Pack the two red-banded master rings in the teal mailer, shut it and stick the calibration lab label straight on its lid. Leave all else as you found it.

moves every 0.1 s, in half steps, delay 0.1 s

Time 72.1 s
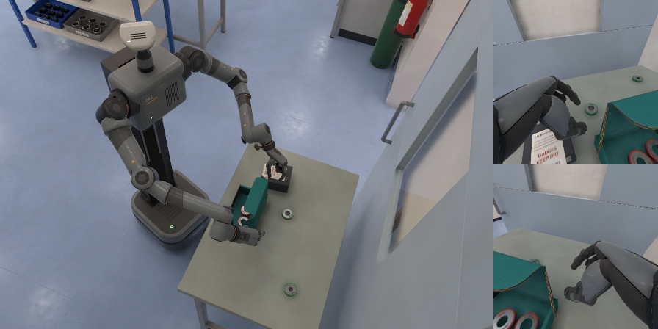C557 R529887419524585546593494463023t517519623i526573625m506543574r487540566e417828446 L552887488489586449405505529022t516480623i526427624m506456574r487460566e504847607

hold
hold
R499502504 L493502496500502500500
R496502511 L482504490
R488502520 L472506484500504500500
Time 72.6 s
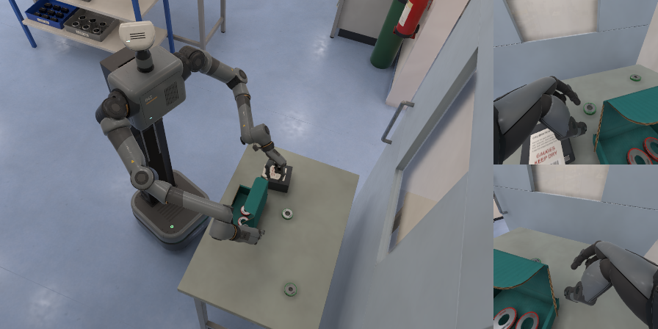C557 R528887420524586546593494464023t517519623i526573625m506543574r487540566e417828446 L551888488489586450405506531022t516480623i526427624m506456574r487460566e504848606

R484504528500498500500 L467506481500506500500
R488502532500494500500e476502489 L470504478500510500500e504498491
R495500536498490500500 L478502477502512500500
R503500535498488500500t500500501 L486500477502510500500t501501500
R506502534500490500500 L486500477500508500500
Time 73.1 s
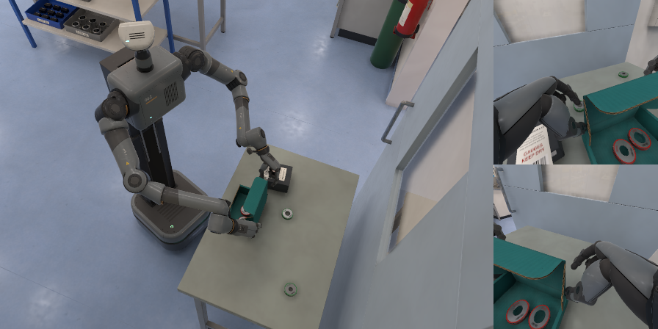C557 R526887428521586546595493469023t517519623i526573625m506543574r487540566e410830443 L543889482486586452408506538022t516480623i526427624m506456574r487460566e505848603

R498500530500494500500 L483500482
R489502524 L478500489t502501501
R482504517500498498500 L474502497498500498500
R479504514t502499500 L473504503499500496500t503501501
R477508512499500496500 L474508507499500496500
